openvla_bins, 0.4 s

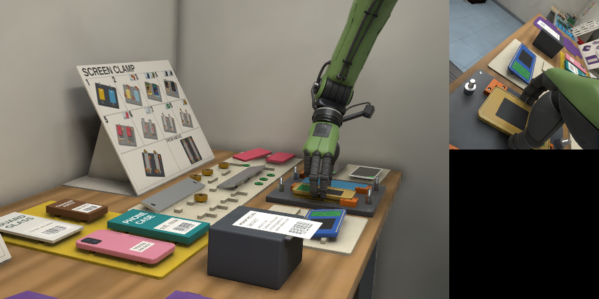R 207 82 1191, -4 98 20, -39 16 -91, 58, tips 15 7 124, 24 80 126, 7 80 125, -10 43 56. Base. Camera 345, 4 -98 -20

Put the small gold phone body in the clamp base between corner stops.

128 131 128 129 128 130 114 128 128 128 128 128 128 128 128 128 128 128 128 128 128 128
